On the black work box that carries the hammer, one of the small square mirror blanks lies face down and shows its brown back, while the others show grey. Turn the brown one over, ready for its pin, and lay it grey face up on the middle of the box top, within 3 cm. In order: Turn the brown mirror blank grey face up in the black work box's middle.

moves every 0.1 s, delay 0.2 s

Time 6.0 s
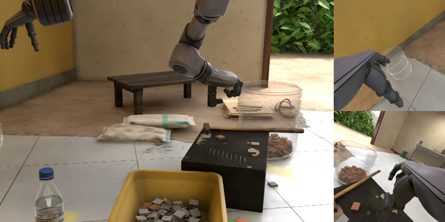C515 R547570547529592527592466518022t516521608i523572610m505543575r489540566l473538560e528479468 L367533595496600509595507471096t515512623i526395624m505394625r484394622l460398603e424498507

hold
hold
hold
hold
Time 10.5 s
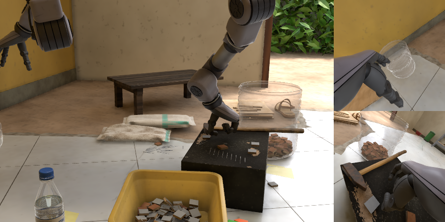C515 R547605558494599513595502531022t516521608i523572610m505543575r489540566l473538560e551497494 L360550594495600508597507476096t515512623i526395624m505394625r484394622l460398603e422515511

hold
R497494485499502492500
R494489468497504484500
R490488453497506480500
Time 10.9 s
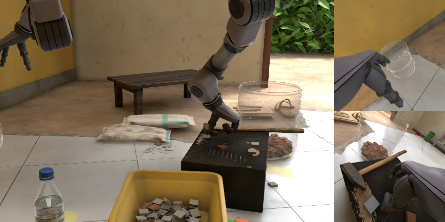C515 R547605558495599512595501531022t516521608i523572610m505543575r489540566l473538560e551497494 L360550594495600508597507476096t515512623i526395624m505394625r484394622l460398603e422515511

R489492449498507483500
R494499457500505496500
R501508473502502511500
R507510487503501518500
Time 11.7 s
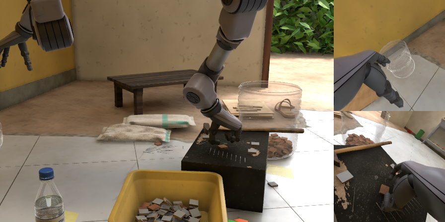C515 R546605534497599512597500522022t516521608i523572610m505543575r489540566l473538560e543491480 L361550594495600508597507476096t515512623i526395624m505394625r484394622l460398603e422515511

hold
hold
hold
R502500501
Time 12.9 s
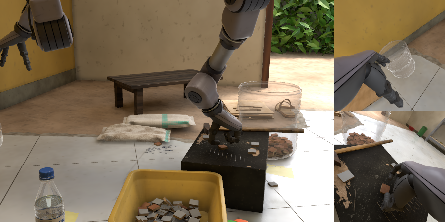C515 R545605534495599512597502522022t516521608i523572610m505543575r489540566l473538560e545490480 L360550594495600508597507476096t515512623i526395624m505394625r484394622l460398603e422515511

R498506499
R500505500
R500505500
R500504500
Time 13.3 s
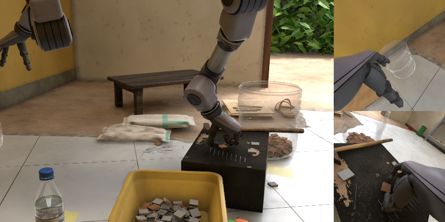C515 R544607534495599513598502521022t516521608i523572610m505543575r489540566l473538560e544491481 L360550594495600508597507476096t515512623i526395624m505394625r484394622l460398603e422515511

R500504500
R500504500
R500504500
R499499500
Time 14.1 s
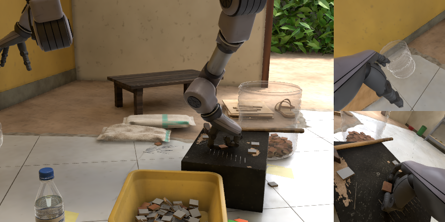C515 R544608534495599513598502521022t516521608i523572610m505543575r489540566l473538560e543492481 L360550594495600508597507476096t515512623i526395624m505394625r484394622l460398603e422515511

hold
R500501500
R500502500t500502501i500498500
Rt500505500i500495500
hold
Ri500495500
Ri500496500
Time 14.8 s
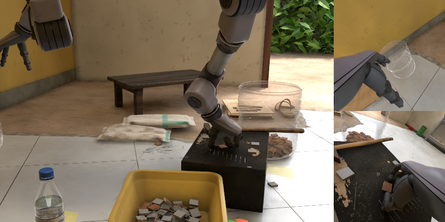C515 R545608534495599513598502521019t516523608i523570609m505543575r489540566l473538560e543492482 L360550594495600508597507476096t515512623i526395624m505394625r484394622l460398603e422515511

Rt500501500i500496500
Rt500501501i500496501
Ri500501501
Rt500501500i500499500m500500499r500500499l500500499
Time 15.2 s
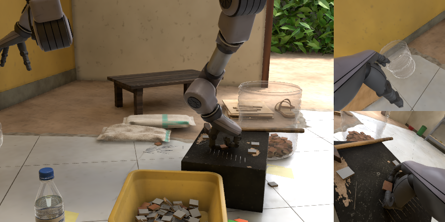C515 R545609534495599513598502521013t516526608i522565609m505543575r489540566l473538560e543492482 L360550594495600508597507476096t515512623i526395624m505394625r484394622l460398603e422515511

Rt500503498i500497498m500500497r500500497l500500497
hold
R500498500t500505499i500495499m500500497r500500497l500500497
R500493500m500500497r500500497l500500498
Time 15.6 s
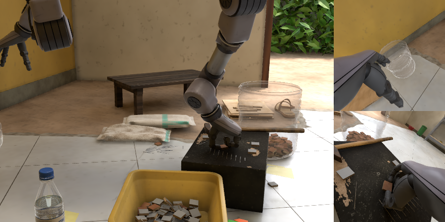C515 R545608534495599513598502521012t516527608i522564609m505544574r489540565l473538558e543492482 L360550594495600508597507476096t515512623i526395624m505394625r484394622l460398603e422515511

R500487499m500500497r500500497l500500498
R500485499t501505499i500495498m500500497r500500497l500500498
R501490500i499494498m500500497r500501497l500501498
R501496501m500500497l500501498
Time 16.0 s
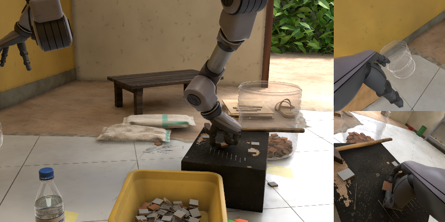C515 R544606534495599513598502521010t515528608i522563610m505544570r489540561l473538555e544490480 L360550594495600508597507476096t515512623i526395624m505394625r484394622l460398603e422515511

hold
Rm500500497r500501498l500501498
hold
hold
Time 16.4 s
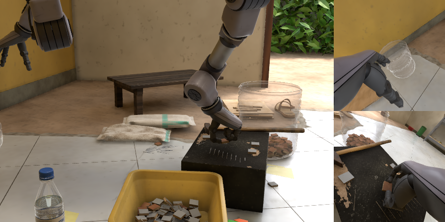C515 R545603534495599513598502521010t515528608i522562610m505544566r488541558l473539553e545489479 L360550594495600508597507476096t515512623i526395624m505394625r484394622l460398603e422515511

R499500499m500501498r500501499l500501499
R497500499
hold
R499501500
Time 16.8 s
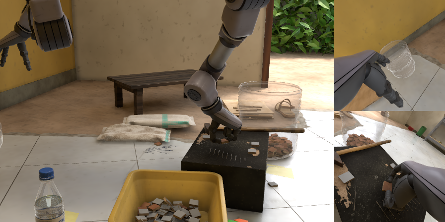C515 R544603534495599513598502521011t515528609i522562610m505544563r488542556l472540551e545489479 L360550594495600508597507476096t515512623i526395624m505394625r484394622l460398603e422515511

hold
hold
R501499502495498499500
R502498504490496497500
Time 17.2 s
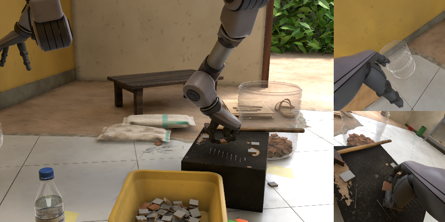C515 R544603534495599513598502521011t515528609i522562610m505545562r488543556l472540551e544489479 L360550594495600508597507476096t515512623i526395624m505394625r484394622l460398603e422515511

R504497507484494494500
R504496509481492492500
R504496511478490489500
R505497512477488487500
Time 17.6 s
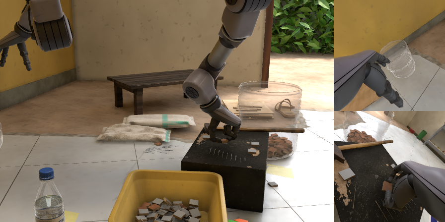C515 R545603534499600500597501526011t515528609i522562610m505545562r488543556l472540551e546491482 L360550593495600508597507476096t515512623i526395624m505394625r484394622l460398603e422515511

R505498513476488486500
R505498512477488486500
R505499512478488485500
R505500510479489483500
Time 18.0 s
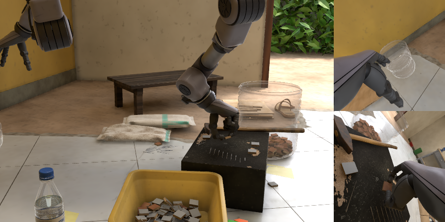C515 R548601538520593469590495542011t515528609i522562610m505545562r488543556l472540551e543498490 L360550594495600508597507476096t515512623i526395624m505394625r484394622l460398603e422515511

R503502508480491482500
R501504507480493482500t502506498i500494497
R500505505480496482500
R500506503481498481500
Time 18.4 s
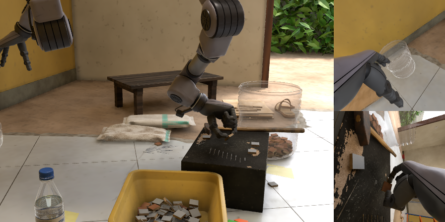C515 R551600542546572448581490558011t515528609i522562610m505545562r488543556l472540551e532507499 L360550594495600508597507476096t515512623i526395624m505394625r484394622l460398603e422515511

R499506502482499482500
R499506502483499484500
R499504501487500487500
R499503501491500491500
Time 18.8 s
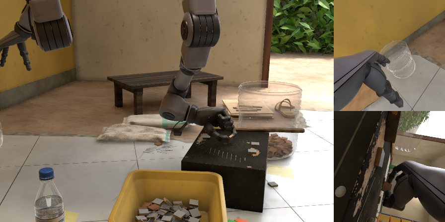C515 R552601542564541435575486565011t516527609i522562610m505545562r488543556l472540551e520514515 L360550594495600508597507476096t515512623i526395624m505394625r484394622l460398603e422515511

R500503500495500495500
R500503499
R500503499
R500503499t501505498i500496498
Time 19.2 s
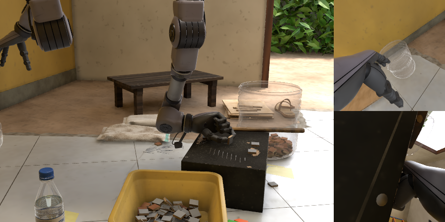C515 R552602543569521430573485567011t516527609i522562610m505545562r488543556l472540551e513517533 L360550594495600508597507476096t515512623i526395624m505394625r484394622l460398603e422515511

Rt500502499i500499499
Rt500499500i500501500
hold
Rt500498500i500501500
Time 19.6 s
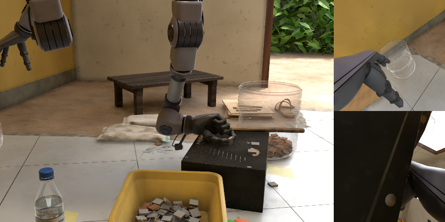C515 R552603543569521430573485567011t515528609i522562610m505545562r488543556l472540551e512517536 L360550594495600508597507476096t515512623i526395624m505394625r484394622l460398603e422515511

Rt500498500i500502500
Rt500499500i500503500m500499505r500498504l500498504
Rt500501500m500499506r500497506l500499504
Rt500500499i500503500m500500506r500498508l500499504
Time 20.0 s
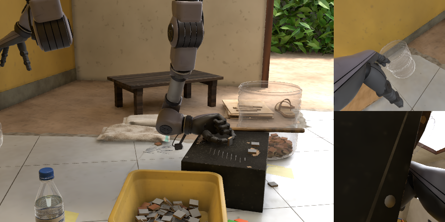C515 R552603543569521430573485567013t515526609i522563610m505545562r488543556l472540551e513517536 L360550594495600508597507476096t515512623i526395624m505394625r484394622l460398603e422515511

Rt500497500i500505500m500500506l500499505
Rt500494500i501507500m500500506r500500504
Rl500499503
hold
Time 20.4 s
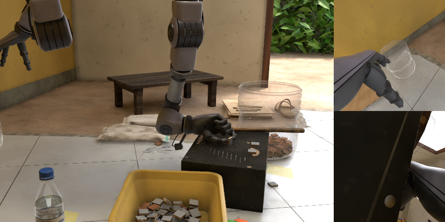C515 R552603543569521430573485567015t515525608i523567610m505544570r489540564l473538556e513517536 L360550594495600508597507476096t515512623i526395624m505394625r484394622l460398603e422515511

Rl500500501
R500500500500500501500
R501500500504500505500
R501500499510500510500
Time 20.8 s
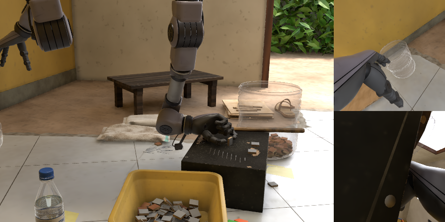C515 R552603543568521430573485567023t515520609i523573610m505544574r489540566l473538559e513517536 L360550594495600508597507476096t515512623i526395624m505394625r484394622l460398603e422515511

R502499496516500515500
R503498495520500518500
R504498497523500522500
R504498498526500525500
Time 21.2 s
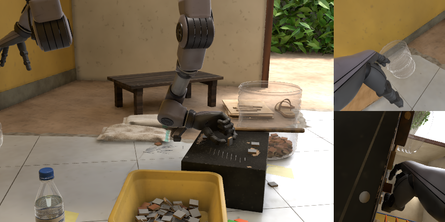C515 R552604543563543435575487564023t515520609i523573610m505544574r489540566l473538559e519515520 L360550594495600508597507476096t515512623i526395624m505394625r484394622l460398603e422515511

R503499499527500526500
R503500498527500526500
R503500497527500526500
R503501497527500526500
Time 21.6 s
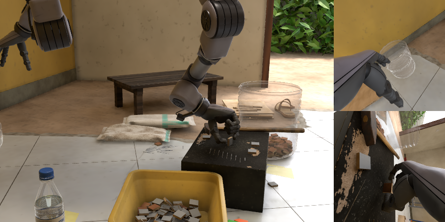C515 R552605543540582459579492560023t515520609i523573610m505544574r489540566l473538559e534506498 L360550594495600508597507476096t515512623i526395624m505394625r484394622l460398603e422515511

R503502498528500526500
R502502498528500526500
R501502498526500525500
R501502498524500524500
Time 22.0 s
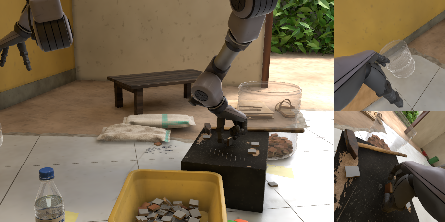C515 R552606543505600495581499559023t515520609i523573610m505544574r489540566l473538559e550493488 L360550594495600508597507476096t515512623i526395624m505394625r484394622l460398603e422515511

R501502499519500519500
R500502498514500515500
R499501499508500508500
R500500499503500503500
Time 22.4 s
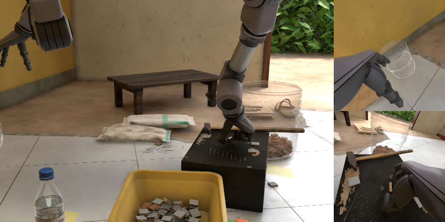C515 R551606544474593525580506560023t515520609i523573610m505544574r489540566l473538559e556487484 L360550593495600508597507476096t515512623i526395624m505394625r484394622l460398603e422515511

R500500500
hold
hold
R501500500500496500500
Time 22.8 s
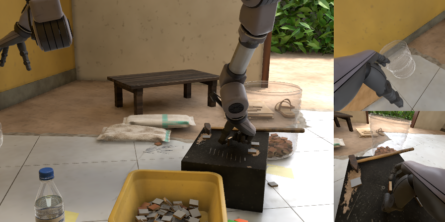C515 R550606544470591529579507560023t515520609i523573610m505544574r489540566l473538559e554487483 L360550594495600508597507476096t515512623i526395624m505394625r484394622l460398603e422515511

R501500499500490500500
R502501499500488500500
R502501499500488500500t500502500i500499500
R501500499500492500500t500506500i500495500
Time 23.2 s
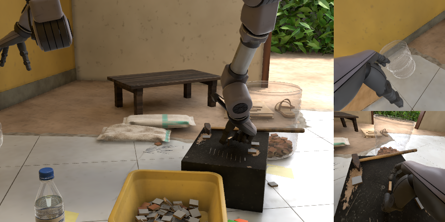C515 R551606543467591526574507567023t515520609i523573610m505544574r489540566l473538559e555486483 L360550594495600508597507476096t515512623i526395624m505394625r484394622l460398603e422515511

hold
R499500500t500503500i500495500
Ri500495500
Ri500495500
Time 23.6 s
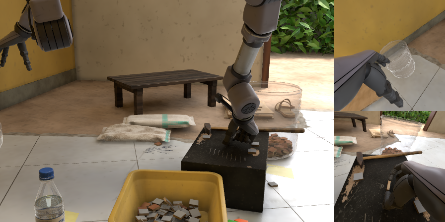C515 R551606543465591523567507574016t516525609i523568610m505544574r489540566l473538559e556486484 L360550594495600508597507476096t515512623i526395624m505394625r484394622l460398603e422515511

Rt500501500i500495500
Rt500503500i500495500
Rt500500499i500499500
Rt500502498i500498498m500500499r500500499l500500499
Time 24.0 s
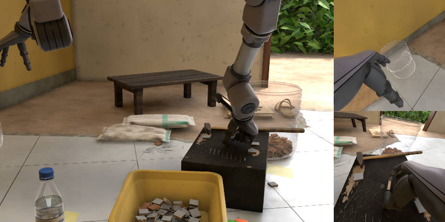C515 R551606543465591523567507574013t516526609i522563610m505544574r489540566l473538559e556486484 L360550594495600508597507476096t515512623i526395624m505394625r484394622l460398603e422515511

Rt501505498i500496497m500500497r500500497l500500497
R500499500
R500497500500500499500t501505499i500495498m500500497r500500497l500500498
R500496501498500496500m500500497r500500497l500500498
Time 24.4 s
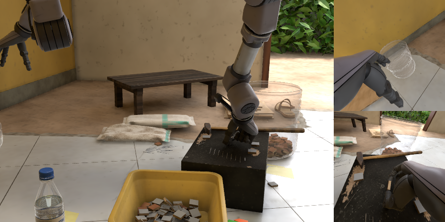C515 R551606543465591523567507574011t515527608i522562609m505544572r489540564l473538557e556486484 L360550594495600508597507476096t515512623i526395624m505394625r484394622l460398603e422515511

R500497501495501492500m500500497l500500498
R500497502491502486500m500500497r500500497l500500498
R499498502487503482500
R497499502484503480500m500500497r500501497l500501498
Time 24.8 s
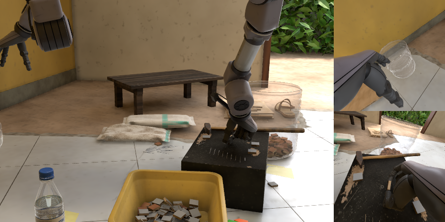C515 R551605543473594520569504572011t515527608i522562609m505544568r489540560l473538555e558485484 L360550594495600508597507476096t515512623i526395624m505394625r484394622l460398603e422515511

R496499501482504479500
R496500501482504479500m500500497l500501498
R497501502482503479500m500501498r500501499l500501498
R498502503481503478500
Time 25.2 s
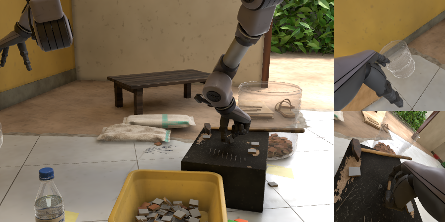C515 R552605543503600498573499568011t515527608i522562609m505544565r488541557l473539553e555488485 L360550594495600508597507476096t515512623i526395624m505394625r484394622l460398603e422515511

R498502503481504478500
R498503503481504478500m500500499r500501499l500501499
R498504503480504478500
R498505503481503480500
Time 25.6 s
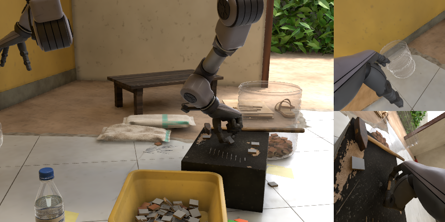C515 R552605543532590471576494565011t515527608i522562609m505545563r488542556l472540551e543498490 L360550594495600508597507476096t515512623i526395624m505394625r484394622l460398603e422515511

R498504504483503481500
R499503503486502485500
R499503502489502489500
R500503501494501493500
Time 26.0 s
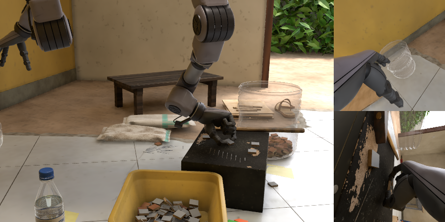C515 R552606543553567448577489563011t515527608i522562609m505545562r488543556l472540550e529509502 L360550594495600508597507476096t515512623i526395624m505394625r484394622l460398603e422515511

Rt500504499
R501501500t500502500i500499500
Rt500499500i500501500
hold
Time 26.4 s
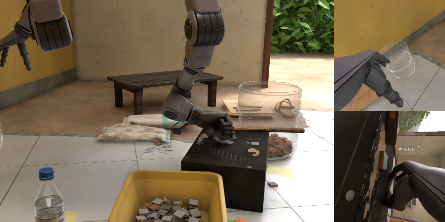C515 R552606543557559443576487563011t515527608i522562609m505545562r488543556l472540550e524513510 L360550594495600508597507476096t515512623i526395624m505394625r484394622l460398603e422515511

Ri500501500
Rt500499500i500502501
Rt500497500i500504501
Rt501493500i501510501m500499503r500499502l500499502
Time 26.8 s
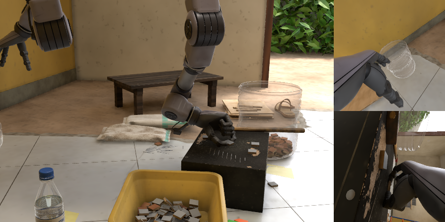C515 R552606543557559443576487563013t515525609i522563608m505545562r488543556l472540550e524513510 L360550594495600508597507476096t515512623i526395624m505394625r484394622l460398603e422515511

Rt500492500i501512501m500499507r500499505l500499504
Ri501512501m500499508r500499506l500499505
Rt501497500m500500506r500499506l500499505
Rt501501500i500503500m500500505r500499506l500498505
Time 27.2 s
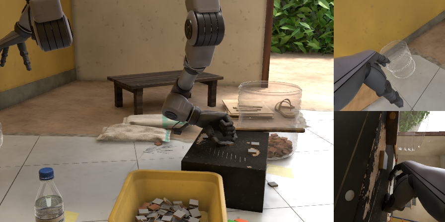C515 R552606543557559443576487563024t515519608i523572609m505543567r488541559l472539553e524513510 L360550594495600508597507476096t515512623i526395624m505394625r484394622l460398603e422515511

Rt501503500i500497500
Rt501506499i499493499m500500499r500500499l500499500
Rt501506499m500500497l500500497
R500500500m500500497r500500497
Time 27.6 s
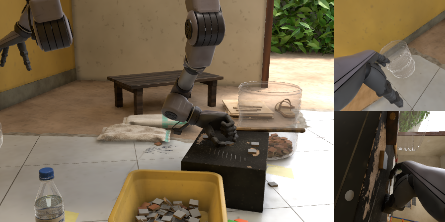C515 R552606543557559443576487563025t515519608i524575609m505543573r489540566l473537559e524513510 L360550594495600508597507476096t515512623i526395624m505394625r484394622l460398603e422515511

R500494499503500502500t500498501i500501501m500500503r500500502l500500502
R500487499506499503500t500495501i501504501
R501481498511497505500t500492501i501507501
R500476497516496507500t500490505i501509505
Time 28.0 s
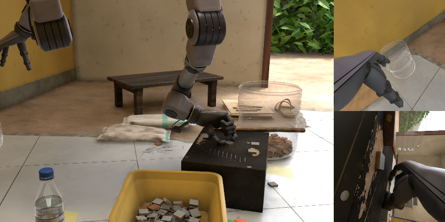C515 R551605543556561444577487563020t516522608i523571609m505543572r489540564l473537558e525512508 L360550594495600508597507476096t515512623i526395624m505394625r484394622l460398603e422515511

R499473496521496509500t500489510i501510510
R499473496524495510500t500489513i501511513
R498475495526494511500t500491510i501507510
R496476495527494512500t500490506i501507506
